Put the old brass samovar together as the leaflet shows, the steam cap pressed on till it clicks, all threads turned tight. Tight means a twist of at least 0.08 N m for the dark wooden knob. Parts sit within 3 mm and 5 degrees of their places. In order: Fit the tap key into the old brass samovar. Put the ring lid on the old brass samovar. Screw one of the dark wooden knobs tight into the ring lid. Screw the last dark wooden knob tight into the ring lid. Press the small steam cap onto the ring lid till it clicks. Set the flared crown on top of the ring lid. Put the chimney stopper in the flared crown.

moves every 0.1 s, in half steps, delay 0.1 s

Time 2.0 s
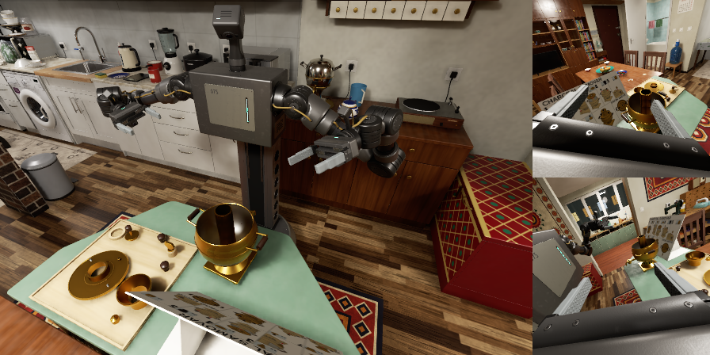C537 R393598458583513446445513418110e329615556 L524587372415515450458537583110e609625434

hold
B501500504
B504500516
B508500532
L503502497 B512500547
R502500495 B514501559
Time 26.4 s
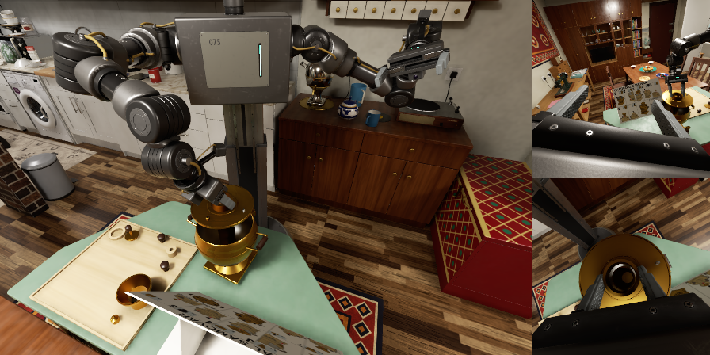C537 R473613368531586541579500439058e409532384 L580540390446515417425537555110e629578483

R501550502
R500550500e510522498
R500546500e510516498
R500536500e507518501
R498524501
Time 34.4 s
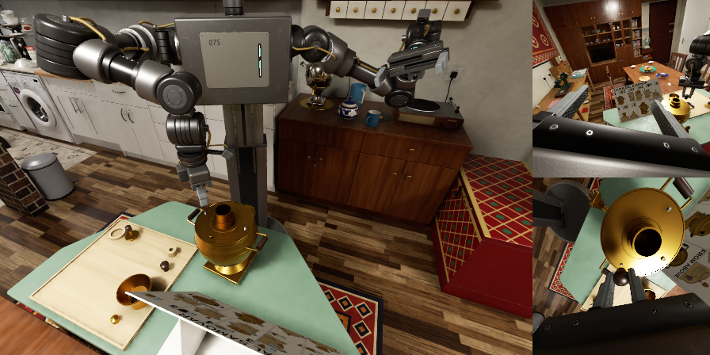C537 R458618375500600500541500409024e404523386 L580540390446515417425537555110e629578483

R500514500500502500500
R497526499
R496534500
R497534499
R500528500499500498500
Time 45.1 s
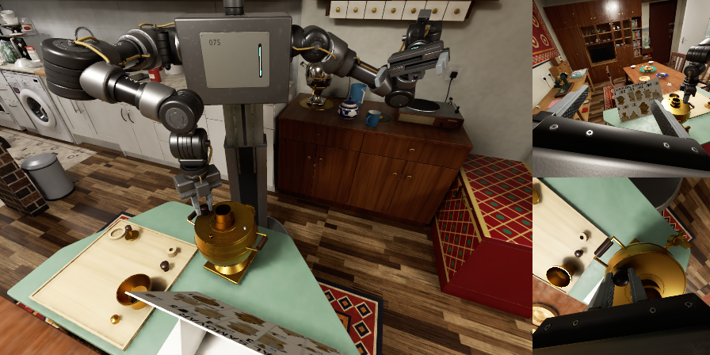C537 R458627375500600500586500551025e403534385 L580540390446515417425537555110e629578483

R498500501500500500507
hold
hold
hold
R502498499500492500500
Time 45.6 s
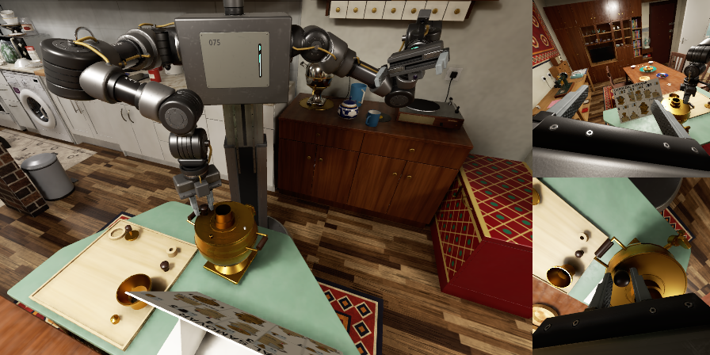C537 R457627375500600500586500551032e403534385 L580540390446515417425537555110e629578483

R502498499500454500500
R500500500500414500500
R501500502500392500500e509478500
R500500500500386500500
R500500500500386500500
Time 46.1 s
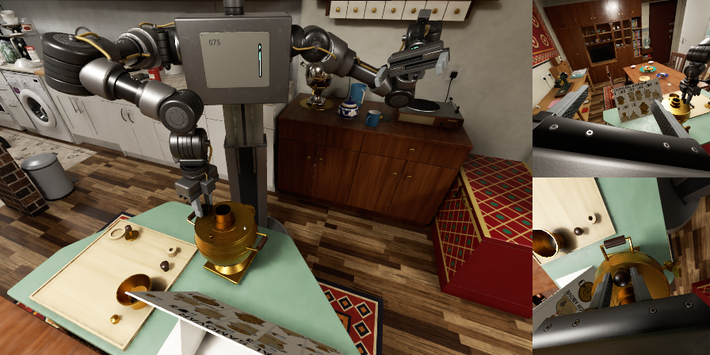C537 R458627375500600500541500591032e404531385 L580540390446515417425537555110e629578483

R498500501500388500500e510476502
R498500501500386500500
R500498500500386500500
R500498500500384500500
R500500500500386500500e514474503
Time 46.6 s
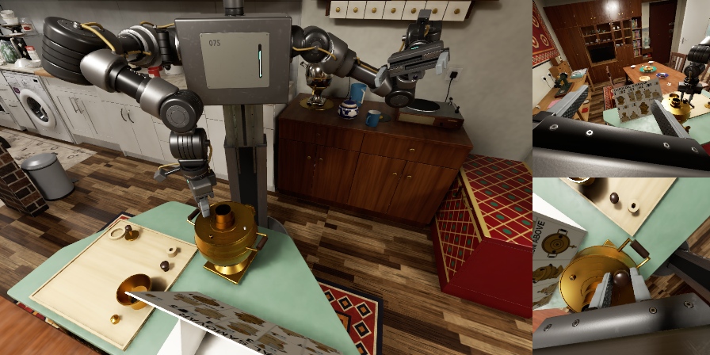C537 R457627375500600500445500583032e406525385 L580540390446515417425537555110e629578483

R500500500500386500500
R500498500500386500500
R501500502500386500500
R500500500500388500500
R498500501500386500500e503492501
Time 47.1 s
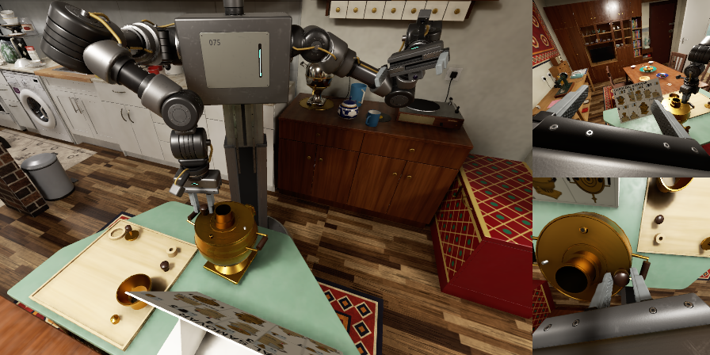C537 R458627375500600500400500497032e410520386 L580540390446515417425537555110e629578483

R498500501500386500500
R500500500500386500500e497506499
R499500498500386500500
R500500500500386500500e496502500
R500498500500386500500
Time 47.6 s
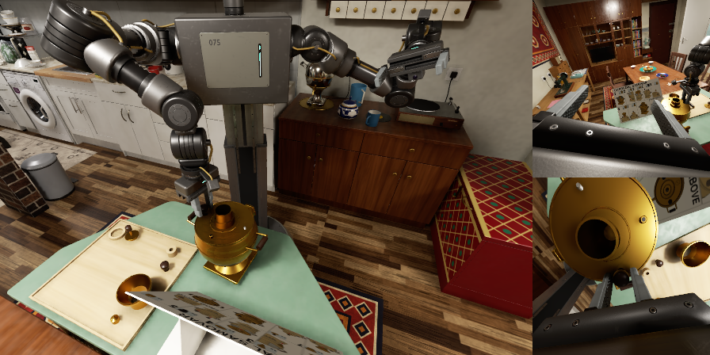C537 R457627375500600500449500414032e411519386 L580540390446515417425537555110e629579483

R500500500500386500500e496502500
R500500500500386500500
R498500501500386500500e500500500
R500500500500390500500e497504499
R500500500502414499500
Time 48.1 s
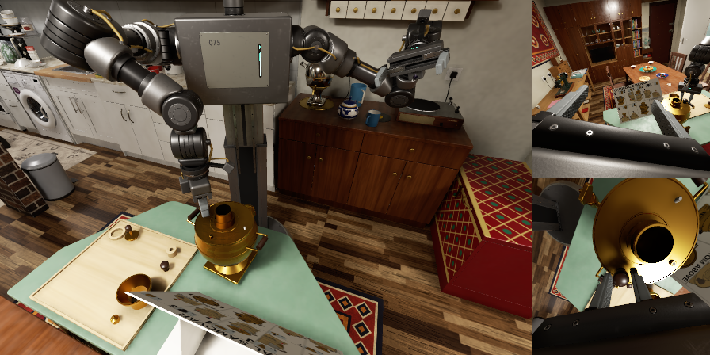C537 R457627375500600499546500411032e411518386 L580540390446515417425537555110e629578483

R500500500502444499500
R500498500500472500500
hold
hold
R498500501500500500491
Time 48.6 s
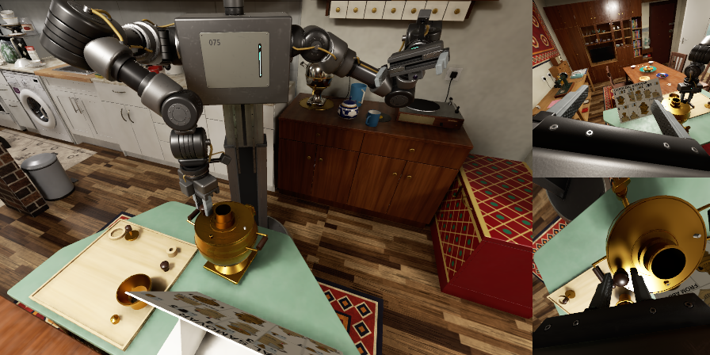C537 R458627375500600500574500433032e411518386 L580540390446515417425537555110e629578483

hold
hold
hold
R500500500500508500500
R500500500500544500497
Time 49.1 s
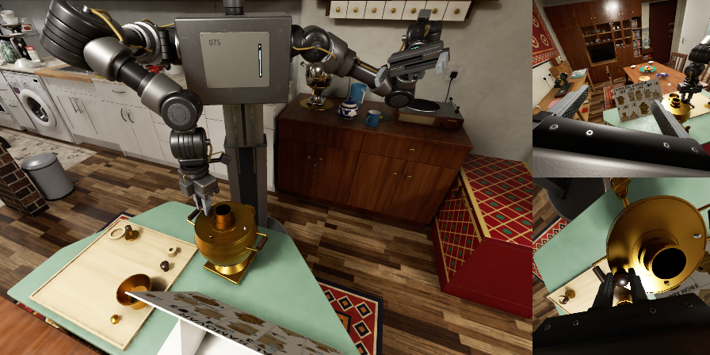C537 R457627375500600500574500433025e411518386 L580540390446515417425537555110e629578483

R500500500500582500500
R500500500500602500500
R500500500500608500500
R500500500500608500500
R500500500500610500500
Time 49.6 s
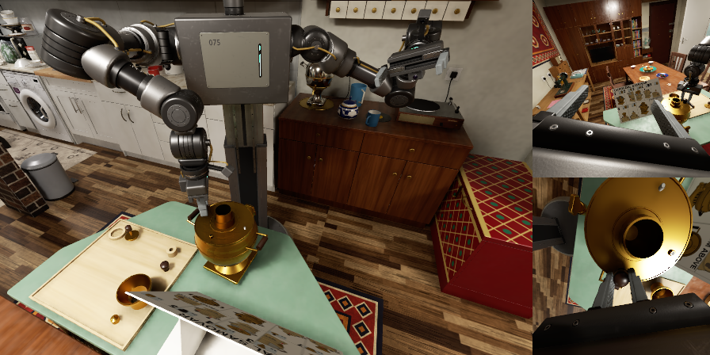C537 R458627375500600500507500400025e408523385 L580540390446515417425537555110e629578483

R498500501500608500500
R498500501500608500500e488518499
R498500501500606500500
R498500501500608500500
R500500500500610500500
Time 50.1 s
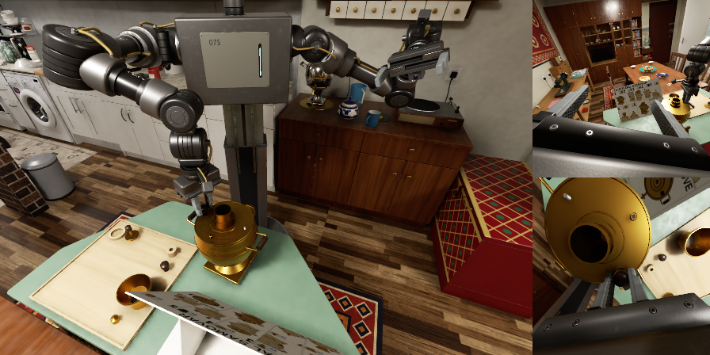C537 R458627375500600500422500437025e405528385 L580540390446515417425537555110e629578483

R500500500500608500500
R500500500500608500500e496514500
R500500500500608500500
R500500500500610500500e504496500
R500500500500608500500
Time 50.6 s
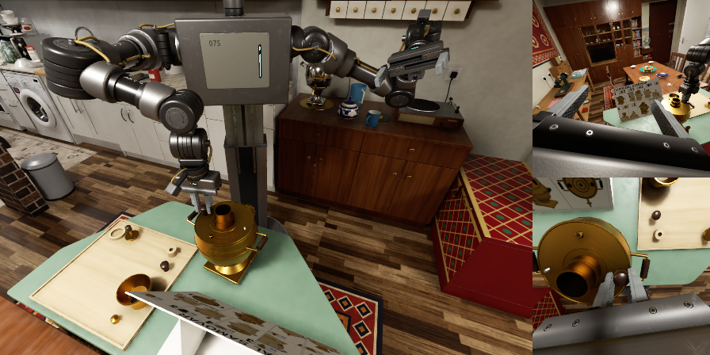C537 R457627375500600500404500528025e403533385 L580540390446515417425537555110e629579483

R500500500500608500500e500502500
R499500503500608500500e500496500
R498500501500610500500
R500500500500608500500e504496500
R500500500500608500500e504494500
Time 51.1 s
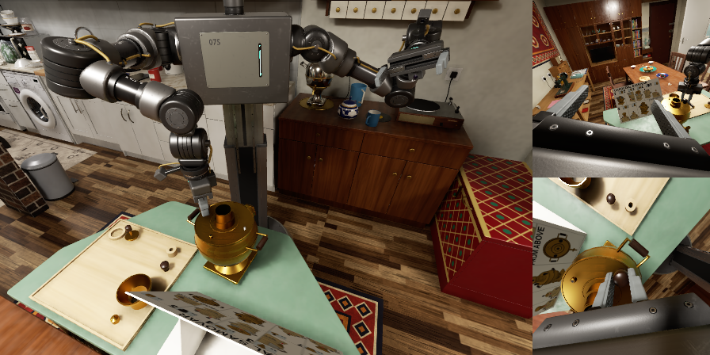C537 R457627375500600500468500595025e403533385 L580540390446515417425537555110e629578483

R500500500500608500500
R500500500500610500500e500500500
R500500500500610500500e500494500
R500500500500608500500
R500500500500600500500
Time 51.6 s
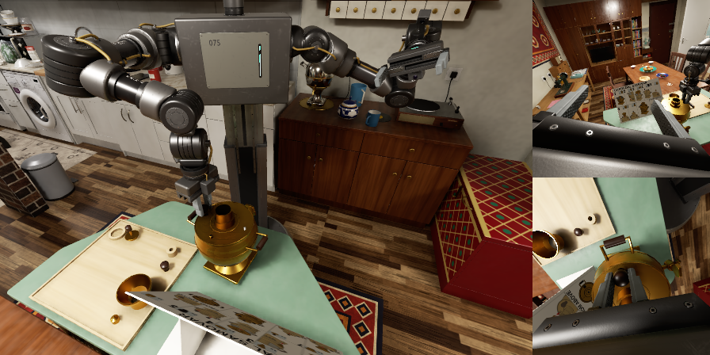C537 R458627375500600500560500580025e404532385 L580540390446515417425537555110e629579483

R498498501500566500500
R498498501500526500500
hold
R500500500500500500500
hold
R500500500500500500507
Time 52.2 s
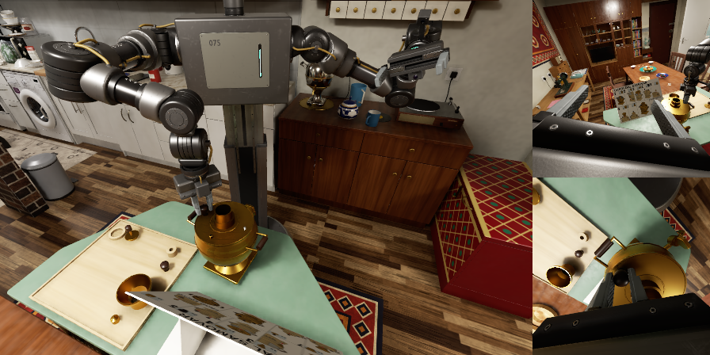C537 R457627375500600500586500551025e403535385 L580540390446515417425537555110e629578483

hold
hold
hold
R500500500500476500500
R498500501500432500500e504482500
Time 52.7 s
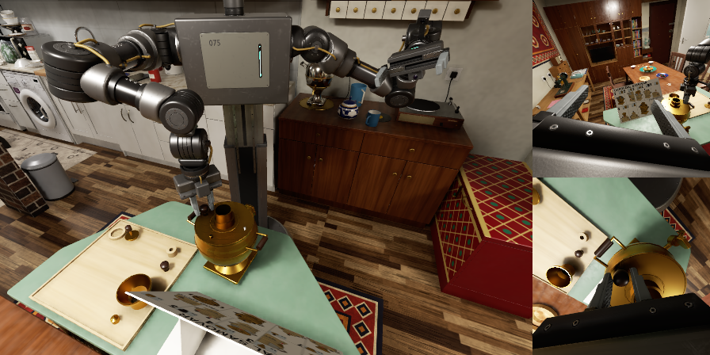C537 R458627375500600500585500552032e403535385 L580540390446515417425537555110e629578483

R498498501500400500500
R500498500500388500500
R501500502500386500500e509480500
R500500500500386500500
R499500498500386500500e512474501
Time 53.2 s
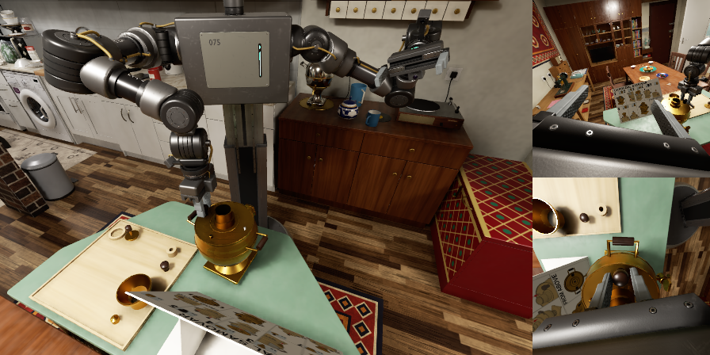C537 R458627375500600500512500599032e404530385 L580540390446515417425537555110e629578483

R498500501500386500500
R500498500500388500500
R501500502500386500500e514476503
R500500500500386500500
R498498501500386500500
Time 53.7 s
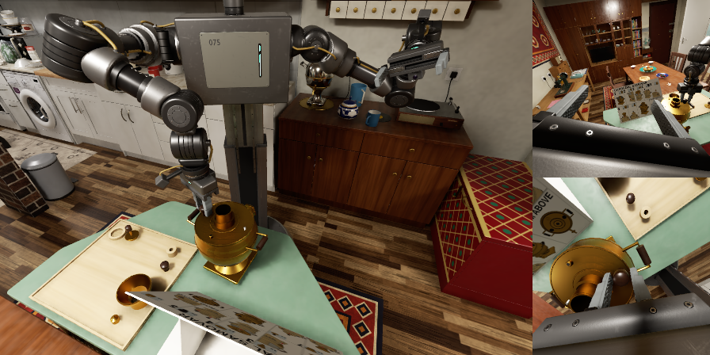C537 R458627375500600500422500563032e407524385 L580540390446515417425537555110e629578483

R500498500500386500500
R500500500500384500500e515474504
R500500500500386500500e505488502
R500500500500386500500
R500500500500386500500e500500500
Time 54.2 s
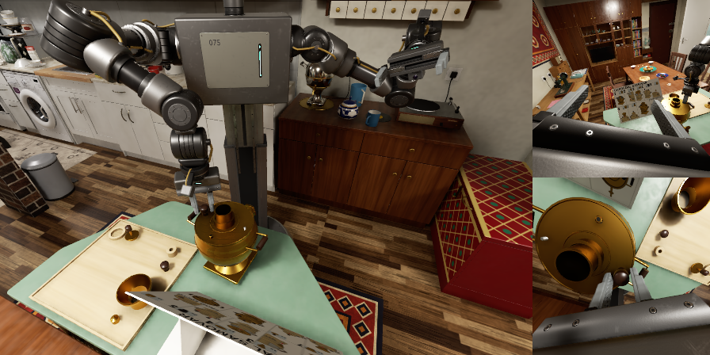C537 R458627375500600500405500467032e410519386 L580540390446515417425537555110e629578483

R497500499500386500500e496502500
R498500501500386500500
R500500500500386500500e500498500
R500500500500386500500
R500500500500386500500e500500500
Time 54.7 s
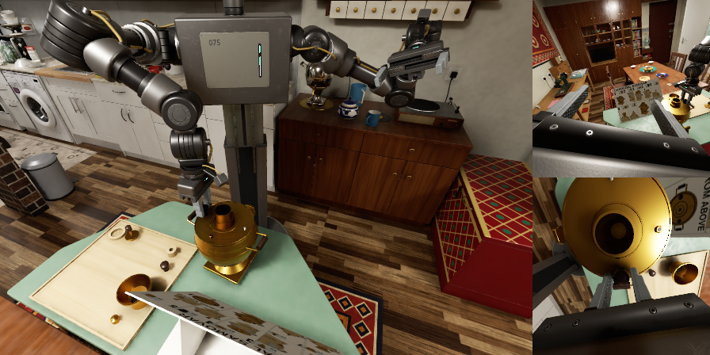C537 R457627375500600500478500402032e411519386 L580540390446515417425537555110e629578483

R500500500500388500500e496502500
R500500500500386500500
R498500501500402500500e497504499
R498498501500428500500
R500500500500458500500
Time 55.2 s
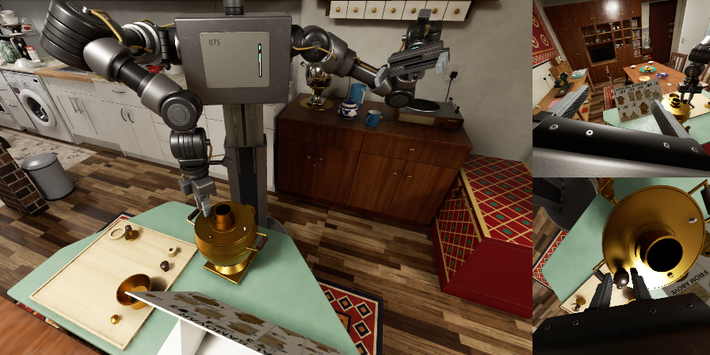C537 R457627375500600500565500424032e411518386 L580540390446515417425537555110e629578483

R500500500
hold
hold
R500500500500500500491
hold
hold
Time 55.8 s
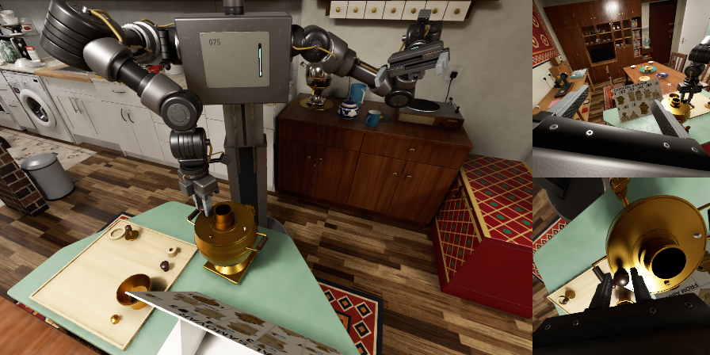C537 R457627375500600500574500433032e411518386 L580540390446515417425537555110e629578483

hold
R498500501500524500500
R498500501500566500497
R500500500500598500500
R500500500500610500500
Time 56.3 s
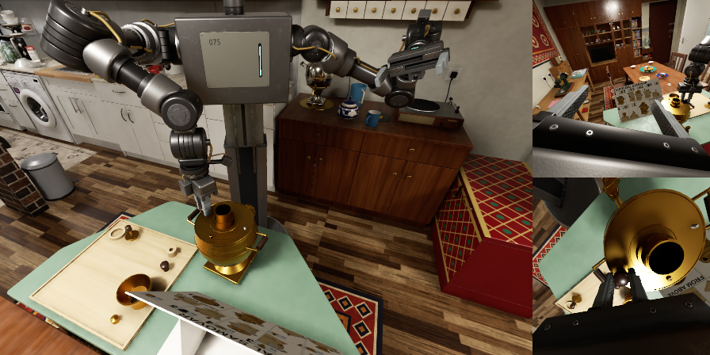C537 R458627375500600500559500420025e410520386 L580540390446515417425537555110e629578483

R500500500500612500500
R498500501500612500500
R498500501500612500500
R498500501500612500500
R500500500500612500500
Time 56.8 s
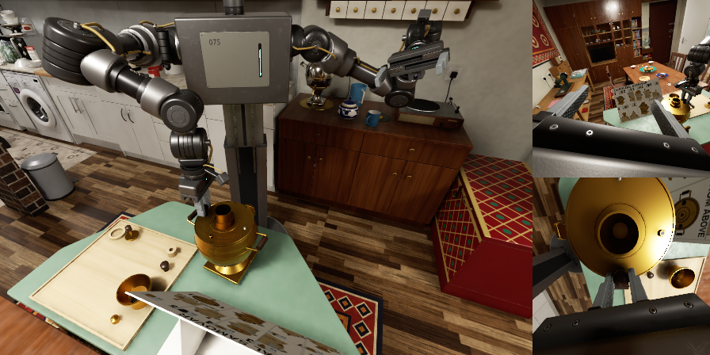C537 R458627375500600500466500406025e406526385 L580540390446515417425537555110e629578483

R500500500500614500500e493518499
R500500500500612500500
R500500500500610500500
R498500501500612500500
R500500500499612498500e498502501
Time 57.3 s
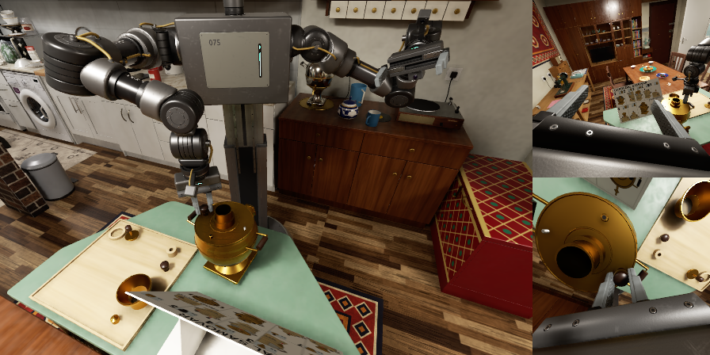C537 R458627375500600500403500478025e404532385 L580540390446515417425537555110e629578483

R498500501500610500500e500492500
R500498500500610500500
R500498500500612500500e500500500
R500500500500612500500e500496500
R498498501500612500500
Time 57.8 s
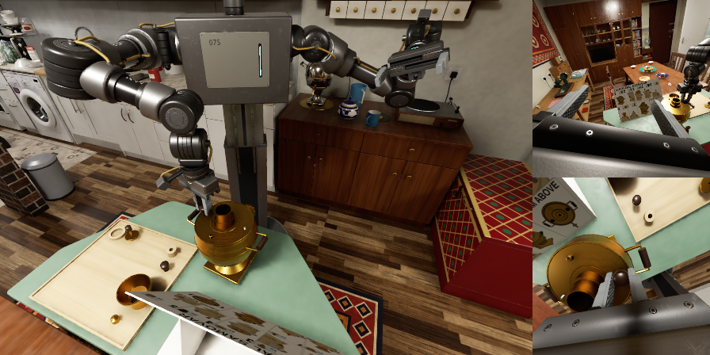C537 R457627375500600500428500569025e403533385 L580540390446515417425537555110e629578483

R499498503500612500500e500494500
R500500500500610500500
R500498500500610500500e500502500
R498500501500612500500e500496500
R497498499500614500500
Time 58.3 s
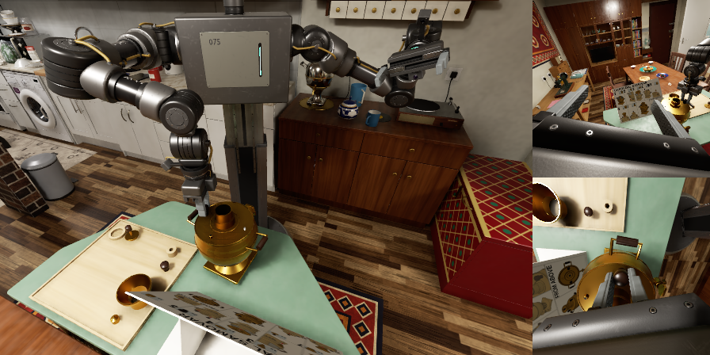C537 R458627375500600500518500598025e403533385 L580541390446515417425537555110e629579483

R499498498500612500506e496510500
R499500498500614500500e498514501
R498500496500590500500e503500501
R498500496500548500500
hold
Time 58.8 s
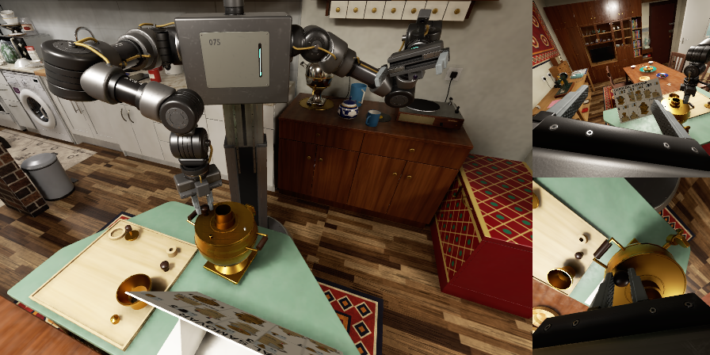C537 R458627375500600500590500544025e403534385 L580540390446515417425537555110e629578483

hold
hold
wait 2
R497502499498496501500
R497502499498492501513
R497504499
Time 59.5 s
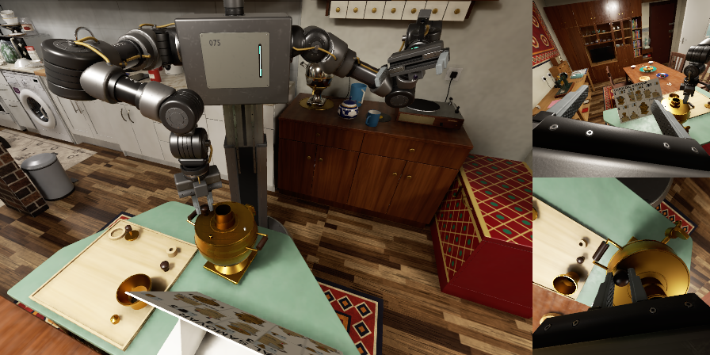C537 R458627375500600500592500538025e403534385 L580540390446515417425537555110e629579483

R499504498500496500500
hold
R500496500
R501482502
R498462501500498500500
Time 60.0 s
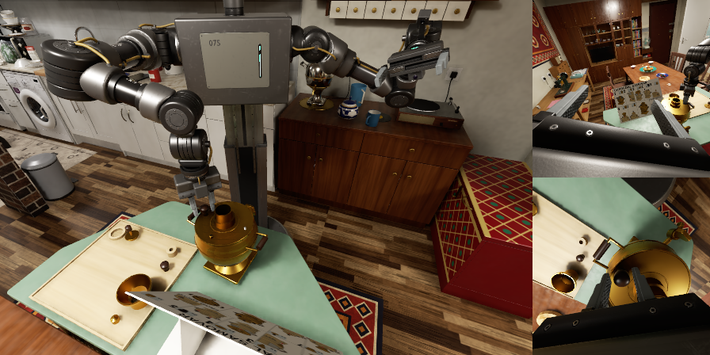C537 R457627375500600500591500541038e403534385 L580540390446515417425537555110e629579483

R490440502500488500500e492436508
R478426505500474500500e484416514
R463422510500464500500
R447430512500460500503
R430444515500460500500
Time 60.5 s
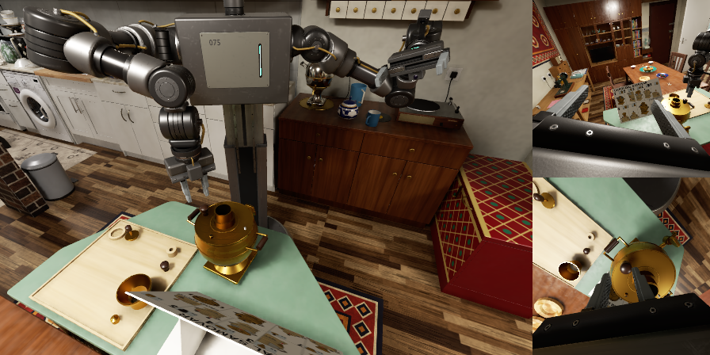C537 R454612376500600500583500555038e399519387 L580540390446515417425537555110e629579483

R420460517500460500505
R415480520502460499500
R411496521503458501500e420488533
R410512520501458502500
R415524520500460500503
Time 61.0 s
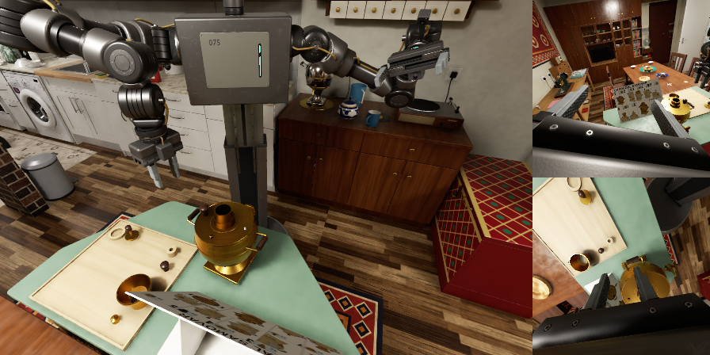C537 R433604380501600500558500581043e378512395 L580540390446515417425537555110e629579483

R417536519500460500500
R420542517500460500500
R425550518501458502500
R429554518501458502500e451530528
R433560516498458501500
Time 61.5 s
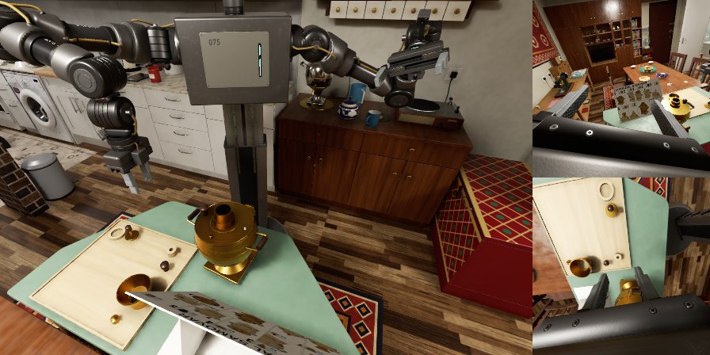C537 R412613384501600500525500597046e360518403 L580540390446515417425537555110e629579483

R437562515498460501500
R437566515500460500500
R438568514500460500500e455554533
R443570514500458500500e456562534
R447572512500458500500e463554531
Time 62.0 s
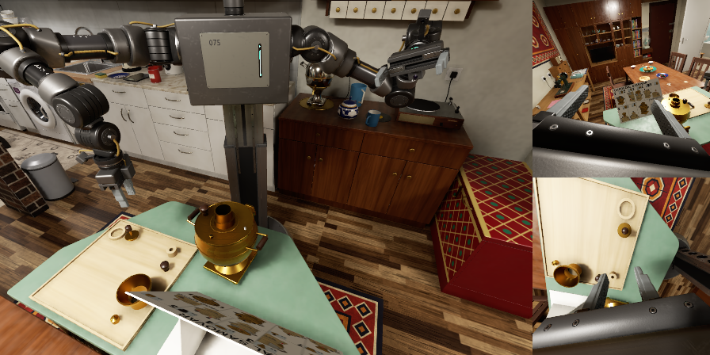C537 R396629388500600500489500599046e348530410 L580540390446515417425537555110e629579483

R448574512498458501500e473548527 Le499500503
R453574512498460501500e475554528 Le500500504
R463562510500468500500e482548523
R473548508500476500500
R488526503498486501500
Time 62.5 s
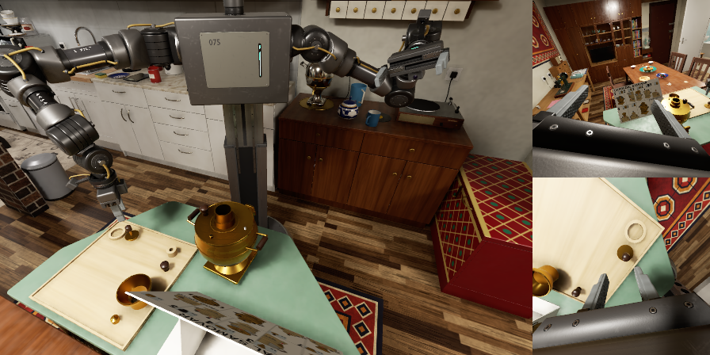C537 R383648391500600500456500590046e341543417 L580540390446515417425537555110e629578483

R496510502498494501500
hold
hold
hold
B501500504
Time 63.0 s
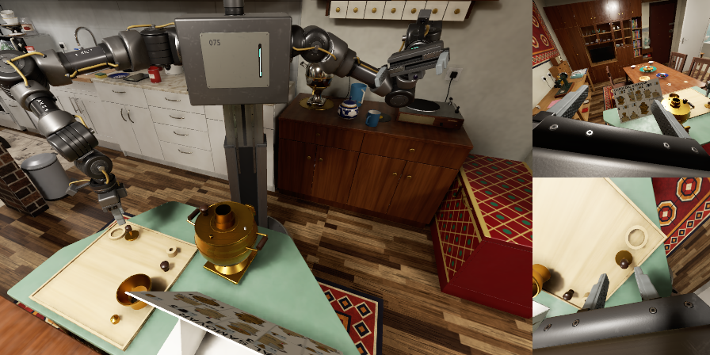C537 R382651391500600500450500587046e340545418 L580540390446515417425537555110e629578483

B502500517
B504500535
R505498498 L505500502 B506500551
B508500562
B509501566
